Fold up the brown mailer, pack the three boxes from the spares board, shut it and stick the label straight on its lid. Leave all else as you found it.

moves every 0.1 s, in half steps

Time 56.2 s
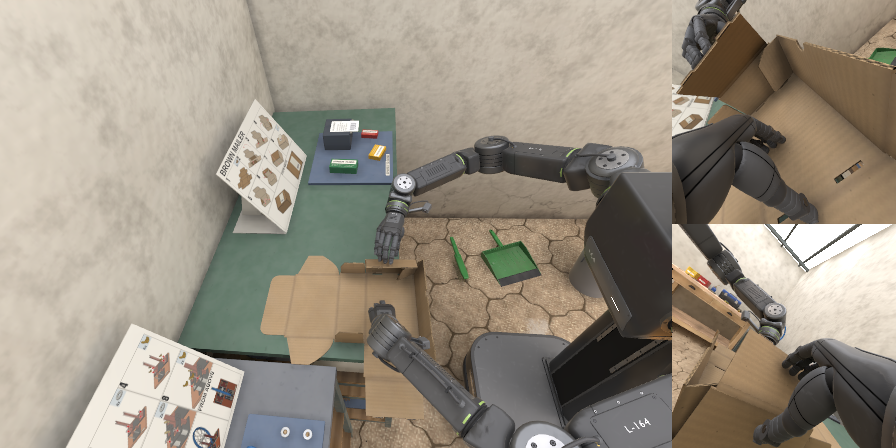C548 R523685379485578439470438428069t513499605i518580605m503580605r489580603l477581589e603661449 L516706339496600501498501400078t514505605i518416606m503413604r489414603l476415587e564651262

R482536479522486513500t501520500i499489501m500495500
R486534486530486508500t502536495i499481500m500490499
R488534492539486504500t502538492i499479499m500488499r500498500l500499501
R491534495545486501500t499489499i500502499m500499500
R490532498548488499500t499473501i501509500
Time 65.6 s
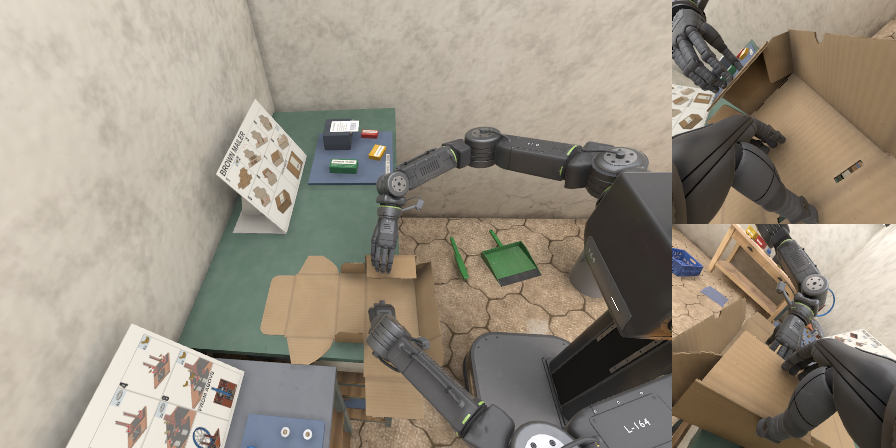C548 R521686378492597476479475406063t513504604i517579605m504581605r489581602l477576591e592649444 L516706339496600501498500400078t514505604i518416606m503413604r489414603l476415587e564651262

R524388519508512485500t500494500i500502500m500504500r500503500l500505498e508432522
R532378526513512487500r500501500l500504499e519424529
R540378529519514489500m499500500r500499500l499504499
R543388527527514488500m500498500
R534420519524512491500m500496500
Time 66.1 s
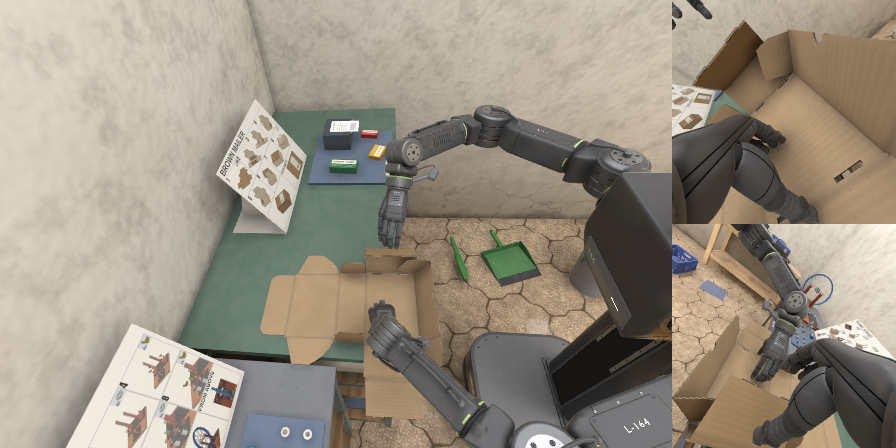C548 R528663383499599487468487406071t513498604i517580605m503583605r489581602l477581590e595635448 L516706339496600501498500400078t514505604i518416606m503413604r489414603l476415587e564651262

hold
hold
R503494500
hold
hold
R492504478503514500500t500503500i500498500m500498500r500498500l500499500 L500472497497498500500
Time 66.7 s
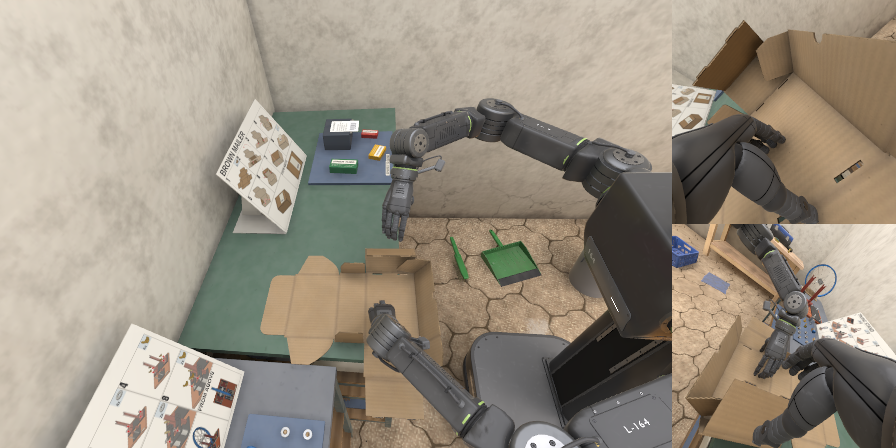C548 R530659384501600492465492407070t513498604i517580605m503581605r489581602l477580590e596631449 L516706339496600501498500400078t514505604i518416606m503413604r489414603l476415587e564651262

R484506456507530499500t500509501i500495501r500495500l500497501 L499428498497496500500e495456491
R477508436508544501500t500503500i500497500m500498500r500499500l500498501 L499382498497494500500e493434488
R481506427508550501500t500505500i500497500m500498500r500495500l500498501 L503358497499490498500i500501499m500503500r500502499l500501501e493426488
R481504424508552501500t501518499i500491500m500494500r500496500 L514376491503480495500e502438475
R480506426508554501500t500503500i500497500m500495500l500497501 L523408486507468489500t500498500m500503500l500502501
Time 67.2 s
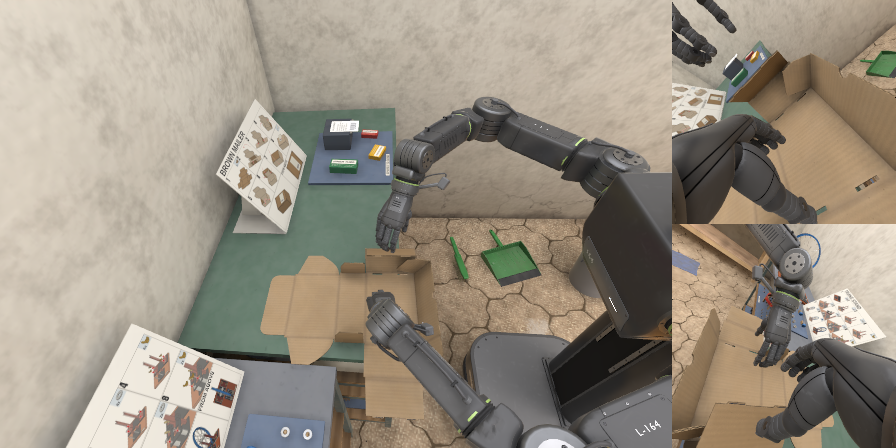C548 R525660374500600497443497418057t513507605i517575605m503577605r489576602l477576591e592627445 L516688338497600499503499400077t513505604i518417605m503416605r489416602l476416588e564641259

R476508424510554502500t500501500i500496500m500495500r500496500 L527446480510460484500t500495501i500501501r500502500
R476510424510554502500t500504499i500497500r500494500l500494500 L532470476513456481500t500485502i500506502m500504501r500504500l501503501
R476508424510554502500t501521496i500489499m500495499r500494500 L536482475515454480500t500496501i500504501m500502501l501502501
R477514426510552502500t500501500i500497500m500496500r500497500l500498499 L539488475515452480500t500484500i500510500m500505500r500504500l500503501
R481540437508546501500t500508499i500493499m500494500r500498500l499500500e457486427 L539488475515452480500t500506499i500497499m500501500l500502501
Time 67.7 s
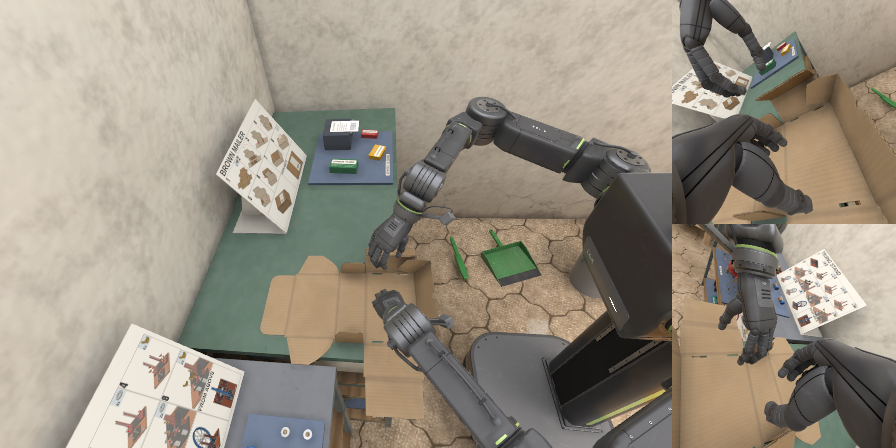C548 R520662361501600503418502442032t514522603i517564605m503570605r489569602l477569592e583621434 L521681334507599507531505405062t513495606i518423606m503420606r489420602l477419589e568638249

R485576450507536502500t499489501i500503500m500498500 L539490475513452481500t500503499i500500499m500504500r500504500
R491612471m500499500 L538490476513454481500t500504499m500501500l500502501
R496636485501512502500 L539492478514454483500t501483499i500510500m500505500
R501650494e484574484 L543494477514454483500t500499500i500502500m500502500l500502501e540490451
R503652497e487574487 L549500477516452484500t500489499i500507500m500505499e541490450
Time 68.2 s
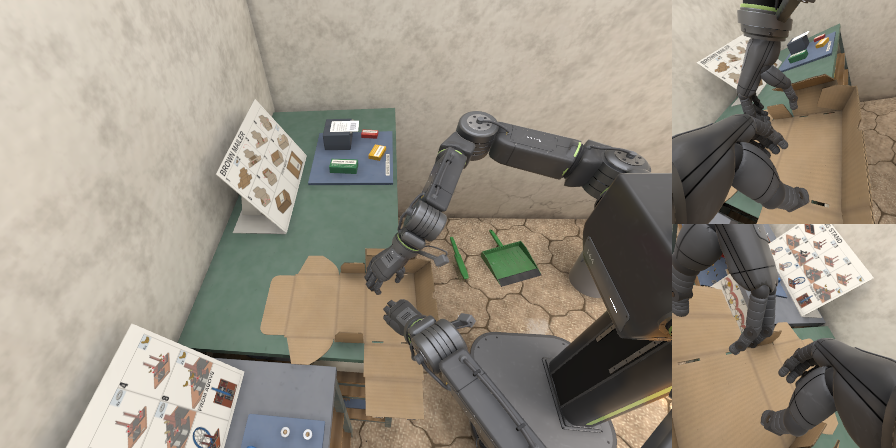C548 R518681354501600506410504456043t512512604i517567605m503567605r489568602l477570592e578627426 L528679330514597520560507420049t513488605i518427606m503424606r489424602l477422591e575636239

R504642499 L556504474518452485500t499509499i500497499m500500499
R506626501 L563510476521452488500m500499500
R504602502 L568510475522452489500i500496500
R504580502 L569512476521454490500t500504500
R503552500 L570512478522454489500
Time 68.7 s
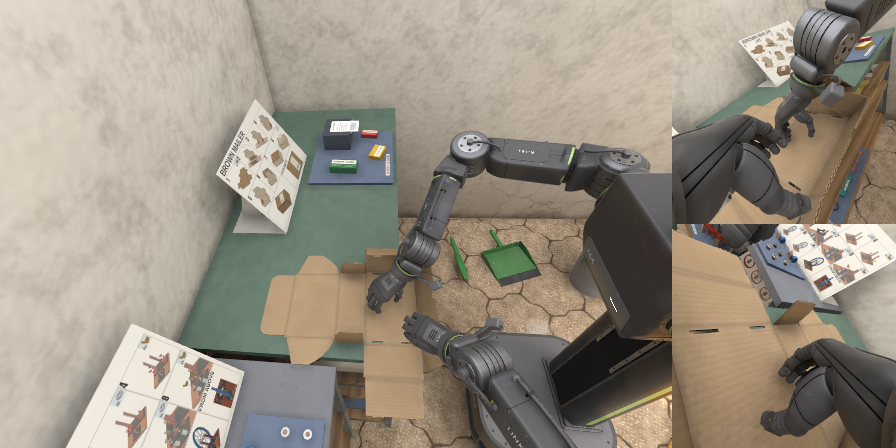C548 R518703354501600506410504456043t512512604i517567605m503568605r489568602l477570592e577639424 L538681326514593534580510441059t512496604i518424605m503424605r489424602l477423591e585637228

L567512480521456490500
L548508486516466492500
R503522503
Ri501502502m500500501 L509502498
hold
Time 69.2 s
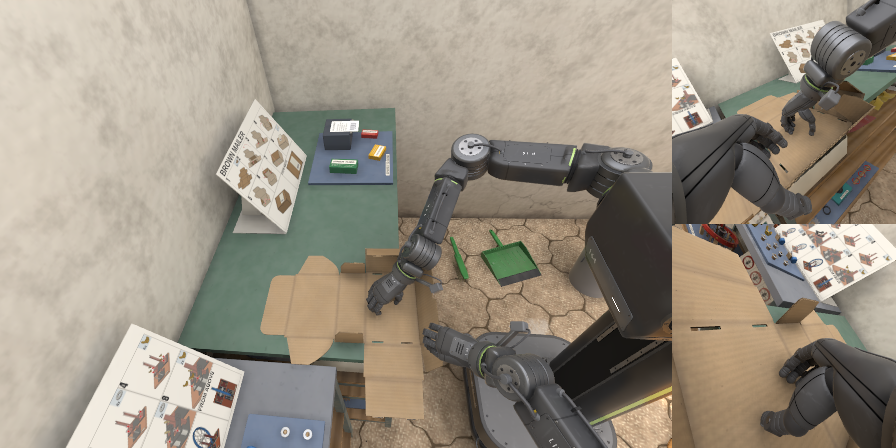C548 R518706354499600504410501456043t513511604i517566604m503567605r489568602l477570592e577641424 L548682323509588547592511463060t512497604i518424606m503424605r489424602l477423591e592640223

Ri502503502
hold
Ri502504501 L502502496502500499500
Ri502505501m500502500 L519510476509494489500
L538522452517486480500
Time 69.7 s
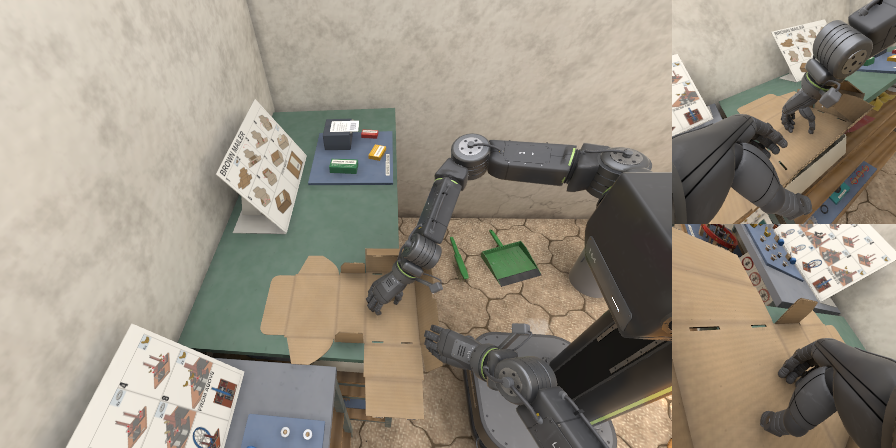C548 R517706354498600504410500456042t513511604i517565605m503567605r489568602l477570592e577641424 L549683321510587549593509465060t512497604i518424606m503424605r489424602l477423591e593641222

Ri502506501 L551536436525482474500
L551548434527480473500
Ri502506501 L531562453522486479500
Ri502506501 L506570476
Ri502507501 L473560496
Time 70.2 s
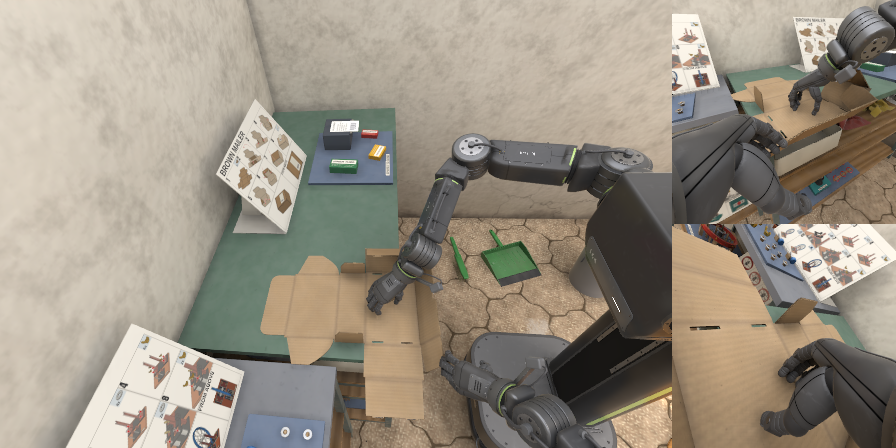C548 R518706354498600504410500456044t513511604i518566605m503568605r489568602l477570592e577641424 L556693312516577562597501474060t512497604i518424606m503424605r489424602l477423591e607642215

L445542506
L425522510m500499500e445504525
L411518515m499493501r499494501
Ri503504501m500499500 L404522523499494496500i499490499m498488501
Ri503499501 L406522534498490494500i499487499m498486501r498490501
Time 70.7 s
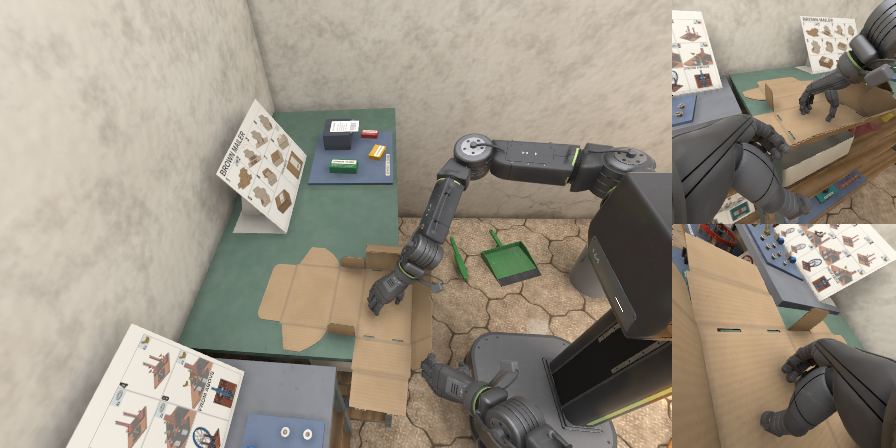C548 R518706354498600505410500457049t513511604i515576605m503568605r489568602l477570592e577641424 L544694313514577563597502476050t512497605i518435605m505435603r491432601l477423591e600643219

Rt500504500i504500501 L423522551498478494500i499484499m497483502r498488501
Rt501519497i502488500m500495499 L440520571498466494500i499482499m497481502r497486501
Rt503534490i502477499m500491498 L460520583499456496500i500480499m497480502r497486501
Rt504539484i502469497m500489497 L477516587500452497500t500499500r497491500l500501501
Rt503521492i503474498m500493499 L487512584503458497500i502481499m498485501r500502500
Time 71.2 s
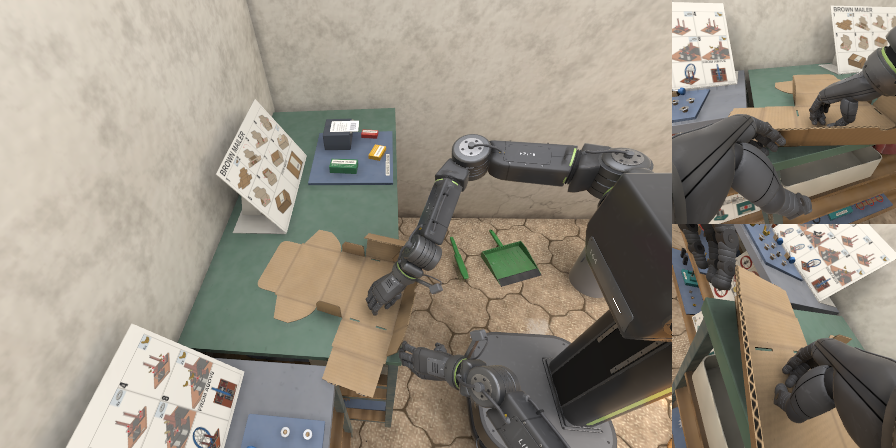C548 R517706354498600504410499457008t515546594i515573605m503559603r489568602l477570592e577641424 L535697325501578563600500499068t512496605i517417604m501416606r487417602l477423591e589651227

Rt498471508i503492501m500507502 L495500572503468500500t500497500i501502500m501501500r502502500l500502501
Ri502493501 L503492557501484502500t500496500i501508501m502510500r502508500l500503500
Ri502493501 L506494547501496502500t500495500i500511501m502511500r501507500l500505500
Rt499485501i503490500m500504500 L502498537500504500500t500496500m501511500r500510500l500504500
Rt499486501i503488500m500503500 L499500527500508500500t500496500i500506500m500511500r500505500l500504500
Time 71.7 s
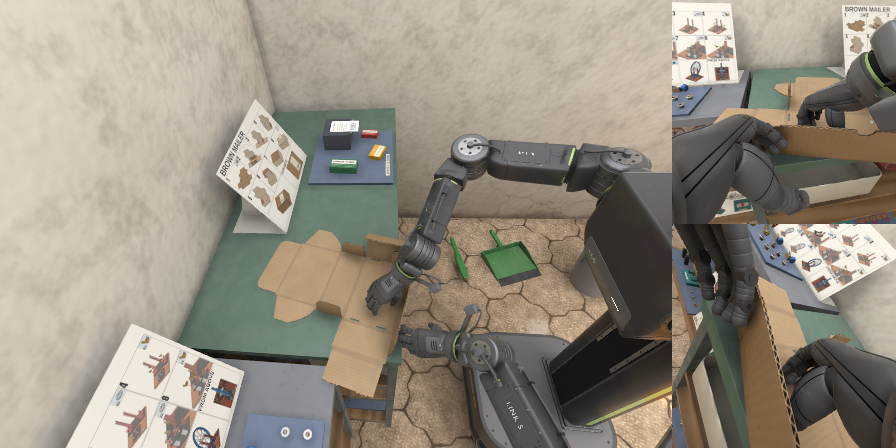C548 R517706354498600504410500457039t513519604i515574605m503566605r489568602l477570592e577641424 L534697335495577564600500508052t513491605i518426605m503427606r489428602l477429592e582658236

Rt500486500i503487500m500503500 L501500517500508500500t500496500i500505500m500505500r500505500l500503500
Rt500487500i503486500 L502500512500508500500t500496500i500505500m500505500r500505500l500505500
Rt500488500i503485500 L502500506500506500500t500496500i500505500m500505499r500505500
Ri503484500 L503500503500506500500t500497500i500505500m500506500r500505500l500505500
Rt500500501i503483500m500501501 L503500503500506500500t500496500i500505500m500506500r500505500e496490498
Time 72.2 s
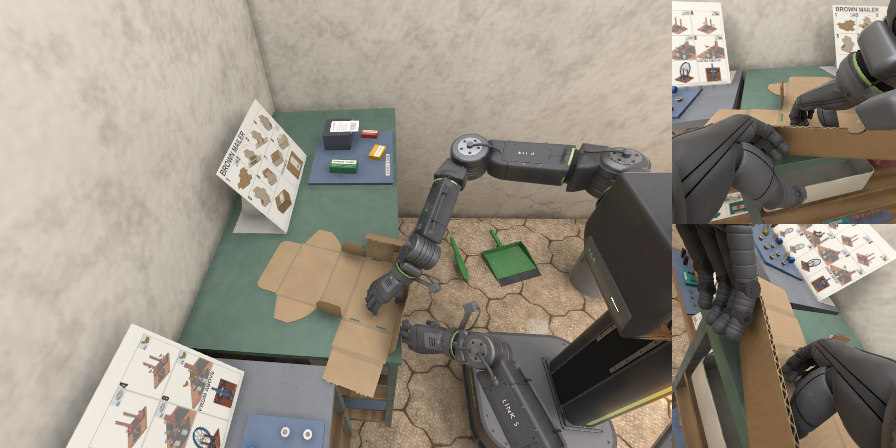C548 R517706354498600504410500457054t513504604i516574605m503568605r489568602l477570592e577641424 L535697336498577564600500503039t513486605i518434605m503436605r489435602l477435592e581658237

Rt500505500i503482499 L504500502500506500500t500496500i500505500m500505500r500505500l500505500
Rt500507500i503480499 L504500502500506500500t500496500i500505500m500505500r500505500
Rt500508500 L503500500500506500500t500496500i500505500m500506500r500505500l500505500
Rt500507500i503479498 L503500500500506500500t500496500i500505500m500504500r500505500
Ri503479498 Lt500496500i500505500m500505500r500505500l500505500
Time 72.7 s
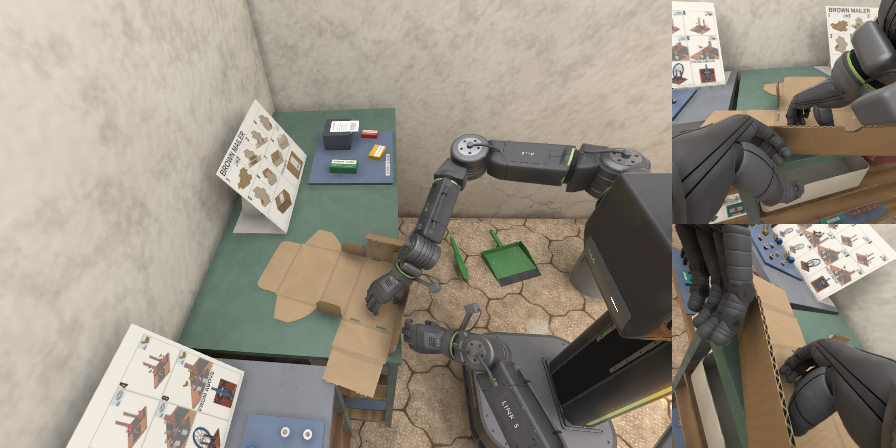C548 R517706354498600504410500457047t512510604i517571605m503568605r489568602l477570592e577641424 L535697337500577564600500499027t513481605i518441605m503443605r489442602l477441592e581657237

Rt500504500i502479498 L504500502500506500500t500495500i500505500r500504500
R511522501505498493500i501480497 Lt500495500i500505500m500505500r500505500l500505500
Rm501500500 L504500502500506500500t500495500i500505500r500504500
L504500502500506500500t500495500i500505500m500505500r500505500l500505500
R510522502t501501500i499486498 Lt500495500i500505500r500504500
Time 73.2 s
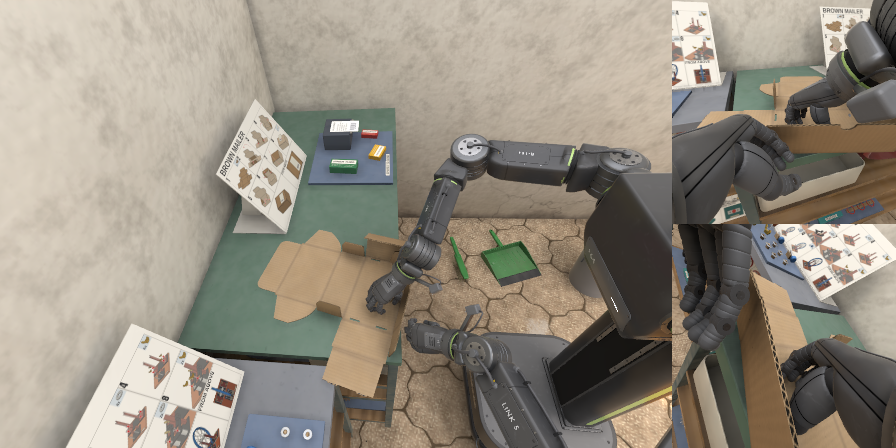C548 R517706354499600505410501457035t512514604i520553603m503570605r489568602l477570592e577641424 L536697337503577564600500496013t513474605i518448605m503449605r489449602l477447592e581656236

Rt501499501i499507502 L503502503500506500500t500495500i500505500m500505500r500506500l500505500
Rt502497501i499515503m501496502 Lt500495500i500505500m500506500r500506500l500505500
Ri498516502 L503502503500506500500t500495500i500505500m500506500r500506500l500505500
Rt502496501i499516502m502495502 L501500502t500495500i500505500m500505500l500505500
Rt502495500i499516501 Lt500495500i500505500r500503500
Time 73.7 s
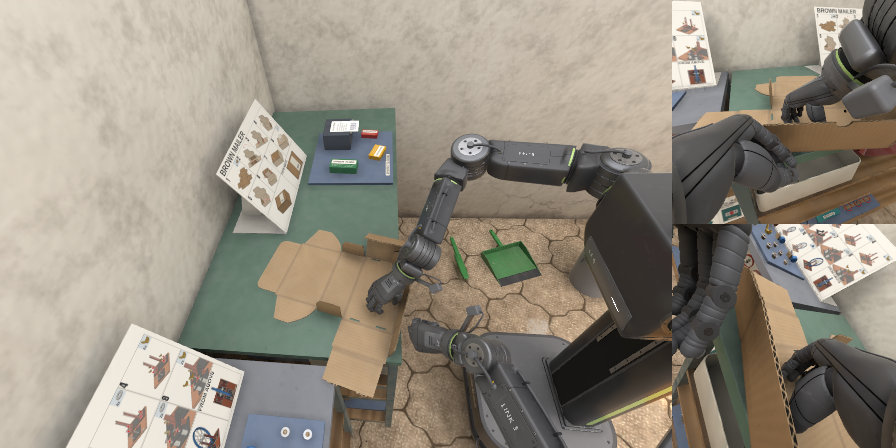C548 R517706354499600505410501456038t512514605i518560604m503570605r489568602l477570592e577641424 L537697337505577564600500492000t513467605i518456606m503458606r489457602l476455592e581656236

Rt502495500i499515501m502494501 Lt500494498i500504499m500503499
Rt502494500i499515500 L500500500t502481492i499511496m501505497
Rt501496500i500515500m502493501 Lt503474487i498515493m501507496
Rt500497500i500515500 Lt503475487
Rm502492501 Lt502486494i498510496m500504498
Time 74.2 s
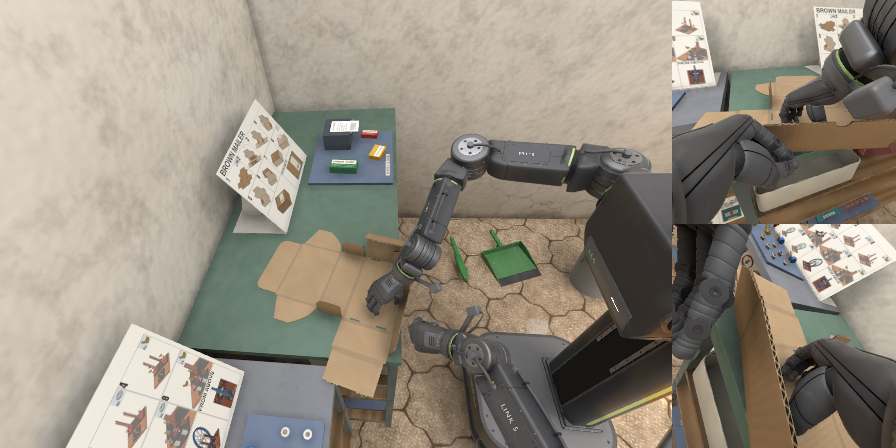C548 R517706354498600505410500456049t514510604i517573605m503570605r489568602l477570592e577641424 L537697337505577564600500492000t512459602i520459605m503459605r489458603l476456592e581656236

Lt501497499i498503499m500501500
Rt499499500i501503501 Lt500502500i498501500m500501500
Ri501499501 Lt500502500i500502499m500500499
Ri501496501m501493501 Lm500500499
Rt499501500i501494500
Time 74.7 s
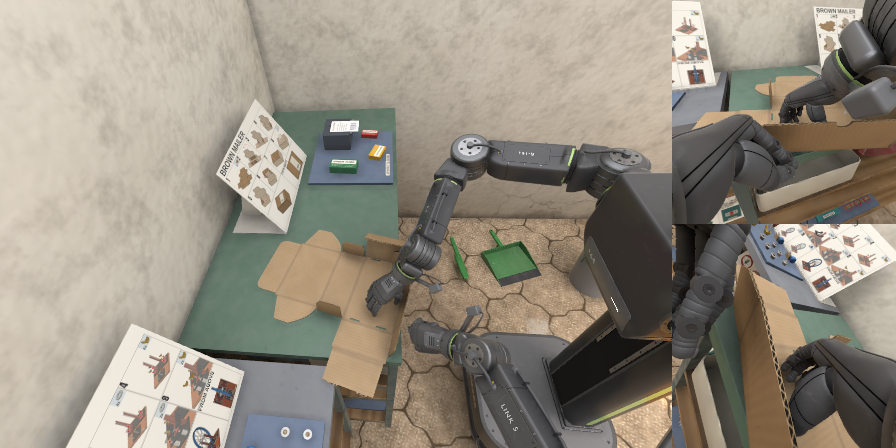C548 R517706354498600505410500456052t514509604i517577605m504569605r489568602l477570592e577641424 L537697337505577564600500492000t511463603i518458605m503459605r489458603l477456592e581656236

Rt498501500i501492500m501492500 L498502501
Ri501491500
Rt498502500i501490500 Lt500499499
Rt498503500i501488500
Ri501487500
Rt498504500i501486500 Li501499500
Ri501484500 Lt500500499i501498501m500499501r500499500l500499500
Rt499505500i501483500m500496501 L498498501t500503500i501495501m500496501r500497500l500497500
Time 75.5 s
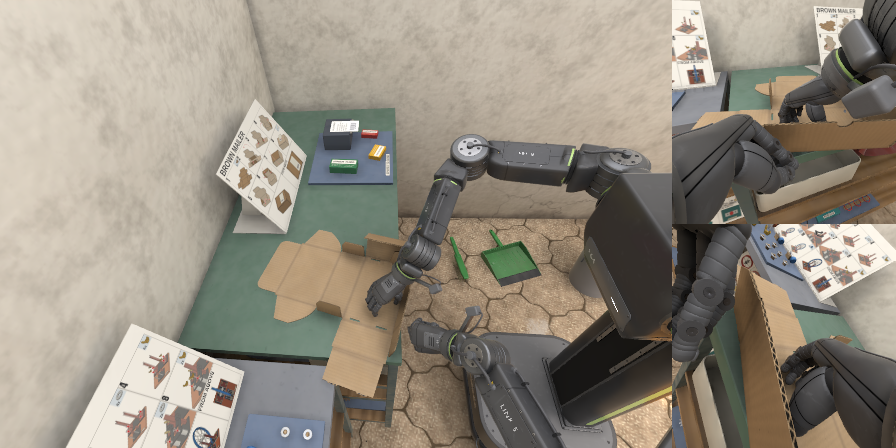C548 R517706354498600505410500457048t512509604i517574605m504564605r489568602l477570592e577641424 L537697337505577564600500492000t511464602i519458605m503458605r489458602l477456592e581656236

Ri501482500 L497498500t500508501i500491501m499493501r500493500l500494500
Rt499505500i501481499m500499500 L496498498t500511501i501490501m499491501r500492500l500493500
Rt500504500i501481499m499501501 L496498498t500507501i500491500m500494500l500494500
Ri501480498m499502500 L496498498t500507501i500488501m501494500r500494500l500493500
Ri501479498 L496496498t500503501i499493500l500496500
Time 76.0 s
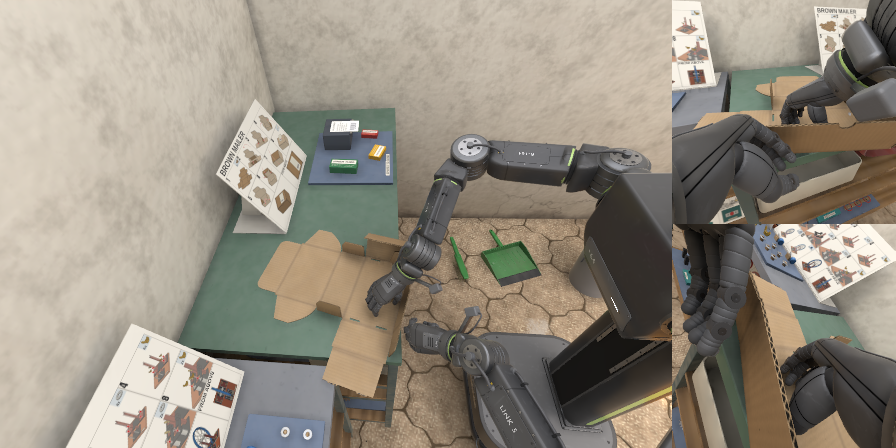C548 R517706353498600504410500456044t511512605i517573605m504563605r489568602l477570592e577641424 L536697337505577564600500492014t511474604i519447607m503449605r489448602l477447592e581655236

Rt501502500i501478498m499503500 L496496498t501505500i499494499m500494500r500494500l500494500
Ri500478498m500504501 L495492497t501503500m500496500
Ri500477497m500504500 L495490497497500500500t501505500i500496499m500495500r500495500l500494500
Rt501502500i500476497 L494476490494502499500t500503501i500497500l500497500
Rm500503500 L493454482490504501500t501505501i500496500m500495500r500495500l500495500
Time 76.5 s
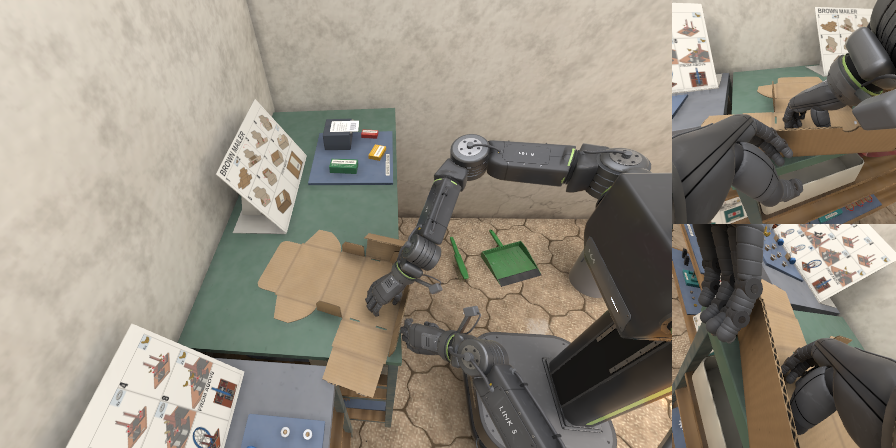C548 R517706353498600504410500456044t511512605i518570605m503567605r489568602l477570592e577641424 L535695336505577563600500492025t512480604i518442606m503443605r489442602l477440592e581654235

Rt502501500i500477496 L491432474487506500500i499497499m500495499r500496500
Ri500477496 L487418469484508500500t501505500i499495500m500493500r500495500l500495500
Rm500499500 L481422474487508497500t500502500i500497500m500497500r500497500l500497500e498436486
Rm500499500 L473440489495504494500t500505499i500495500m500496500r500495500l500495500e488448502
Rt503498500i500510502 L463462502504500489500t500503500e483468511
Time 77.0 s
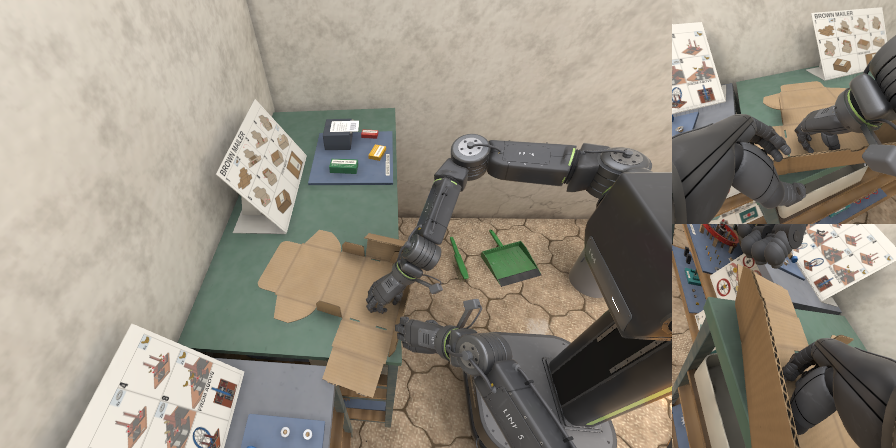C548 R517706354499600505410501456032t511514604i518547602m503571604r489568602l477570592e577641424 L531682331509582557599498488037t513485605i518436606m503435605r489435602l476434592e581643233

Ri500518503m501495501 L458478512508498485500t500506500i500495500m500495500r500494500l501495500
Rt503497500i500518503 L454486517511496483500t500503500i500497500m500497500r500497500
Rt503497501i500514502m501494502 L454488520511496483500t500506500i500495500m500495500r500495500l500495500
Rt503496501i500514502 L454490520513494484500t500504500
Ri500515502m500493502 L454492520513494484500t500506500i500494500m500494500r500494500l500496500
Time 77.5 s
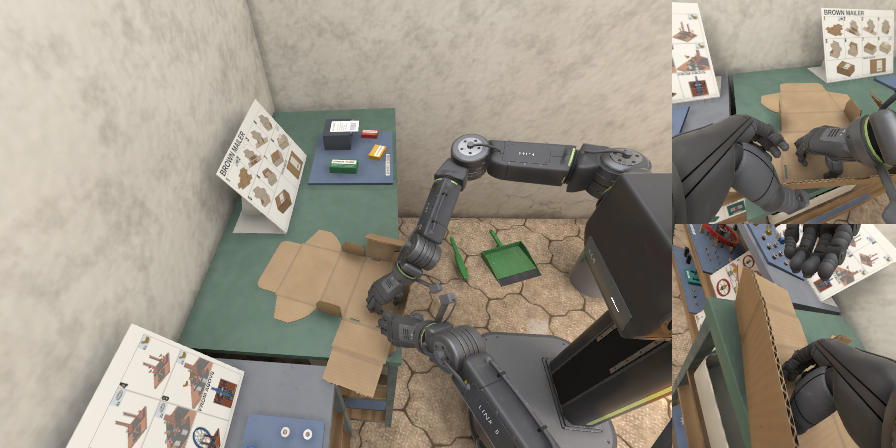C548 R517706354498600505410501456041t513513604i518560604m503571605r489568602l477570592e577641424 L523679334516576563599488490050t513492605i518429606m503429605r489429602l477427592e576641237

Rt502496500i500515501m500492501 L451492520513494484500t500503500i500496500m500496500r500497500l500497500
Ri500515501 L451492520511494483500t500505500i500495500m500495500r500495500l500496499
Ri500515500m501491500 L451492520511494483500t500504500i500496500m500496500r500496500l500497499
Rt499500500i500515500m501490500 L451492520511494483500t500506500i500495500m500495500r500494500l500495498
Rt498501500i500516500 L449494520511494483500t500505500i500496500m500496500
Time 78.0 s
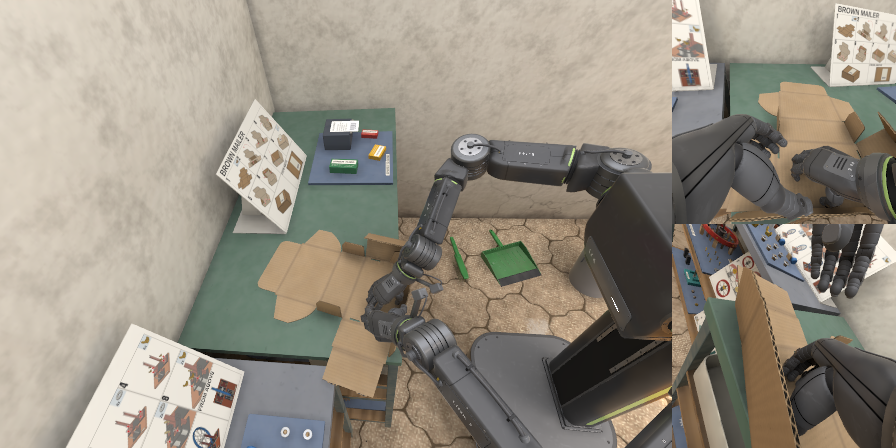C548 R517706354498600505410500456048t515509604i517568605m503571605r489568602l477570592e577641424 L514677338522569569597477492064t512499605i518422606m503422605r489422603l477421590e572642243

Rt498502500i501513500m501489500 L444496518510496481500t500505500i500495500m500495500r500495500l500496498
Rt497502500m501489500 L433500514506496479500t500505500i500495500m500495500r500496500l500496498
Rt498502500m501489500 L424504512502498477500t500505500i500495500m500495500r500495500l500496498
Rt498502500i501508501 L416508508501498476500t500505500i500496500m500495500r500495500l499495497
Rt498502500 L413510508499498474500t500504499i500497499m500496500r500496499l499495498
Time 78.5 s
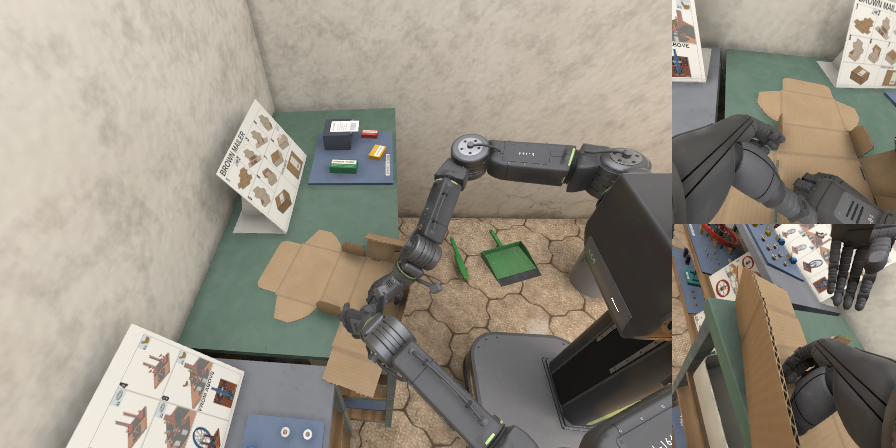C548 R518706354498600505410500456045t512511604i517572605m504564605r489568602l477570592e577641424 L501677340531563572593463493079t512507604i518414605m503415605r489414603l477417589e566644254

Ri501506501 L410510508499498474500t500504499i500496499m500495500r500495499l499495497
Rt500501500i501504501m500498500 L407510507498498476500l500495497
Rt501500500i501502500m499506500 L423510507499498480500
Rt501499500i501500500m499508500 L450508505498500486500l500499500
Ri501500500
